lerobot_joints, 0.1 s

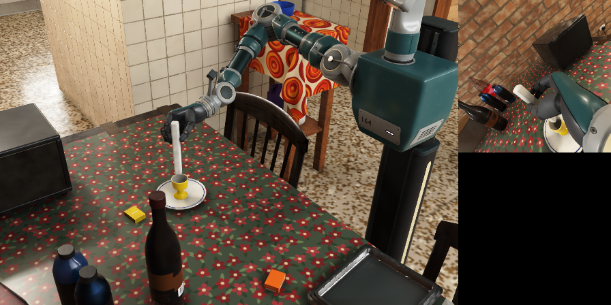R joints 32 100 -60 120 125 19 43, 516 -330 200, 62 73 -28, 76 -65 -1, 14, tips 15 32 124, 24 62 125, 6 62 125, -10 42 56, -22 42 51. Torso joints 628. Camera 1032 652 856, -49 -69 -54, -82 58 0
{"j1.pos": 31.7, "j2.pos": 99.6, "j3.pos": -59.9, "j4.pos": 119.8, "j5.pos": 124.6, "j6.pos": 19.1, "j7.pos": 43.0, "grip.pos": 15, "thumb_x.pos": 14.8, "thumb_y.pos": 32.4, "thumb_z.pos": 123.9, "index_x.pos": 24.0, "index_y.pos": 61.5, "index_z.pos": 125.4, "middle_x.pos": 6.3, "middle_y.pos": 61.8, "middle_z.pos": 125.0, "ring_x.pos": -10.4, "ring_y.pos": 42.2, "ring_z.pos": 56.0, "little_x.pos": -22.0, "little_y.pos": 41.5, "little_z.pos": 50.6, "t1.pos": 627.7}

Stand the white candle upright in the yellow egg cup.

{"j1.pos": 31.8, "j2.pos": 99.7, "j3.pos": -59.9, "j4.pos": 119.9, "j5.pos": 124.6, "j6.pos": 19.0, "j7.pos": 43.1, "grip.pos": 0, "thumb_x.pos": 18.3, "thumb_y.pos": 59.5, "thumb_z.pos": 112.6, "index_x.pos": 21.7, "index_y.pos": 48.0, "index_z.pos": 120.5, "middle_x.pos": 5.9, "middle_y.pos": 49.0, "middle_z.pos": 119.1, "ring_x.pos": -10.4, "ring_y.pos": 43.2, "ring_z.pos": 56.0, "little_x.pos": -21.2, "little_y.pos": 40.7, "little_z.pos": 51.0, "t1.pos": 627.7}
